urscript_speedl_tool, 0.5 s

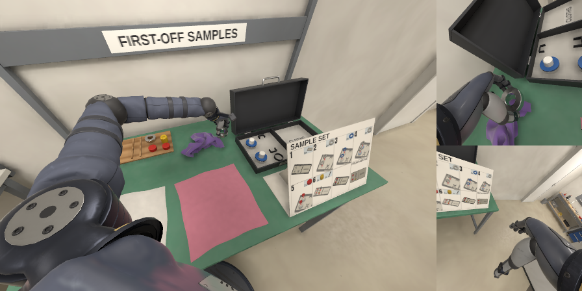R 578 236 -41, 0 100 0, 52 0 85, 96, tips 15 -12 123, 21 106 124, 4 106 125, -13 107 122, -28 104 102. L 20 500 586, 1 100 0, -47 0 -88, 52, tips 15 -12 124, 24 -79 125, 6 -79 125, -10 -43 56, -22 -41 51. Base. Head 32 46. Camera 1460, 0 72 70, 100 0 0

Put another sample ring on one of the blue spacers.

speedl(in_tool([0.000, 0.000, 0.000, 0.00, 0.00, 0.00]), a=5) # right
rq_move(0) # right
set_thumb([0.000, 0.000, 0.000]) # right
set_index([0.000, 0.000, 0.000]) # right
set_middle([0.000, 0.000, 0.000]) # right
set_ring([0.000, 0.000, 0.000]) # right
set_little([0.000, 0.000, 0.000]) # right
speedl(in_tool([0.190, -0.102, 0.032, 0.00, 0.00, 0.26]), a=5) # left
rq_move(155) # left
set_thumb([0.000, 0.000, 0.000]) # left
set_index([0.000, 0.000, 0.000]) # left
set_middle([0.000, 0.000, 0.000]) # left
set_ring([0.000, 0.000, 0.000]) # left
set_little([0.000, 0.000, 0.000]) # left
set_base([0.000, 0.000, 0.000])
set_head([0.00, 0.00])
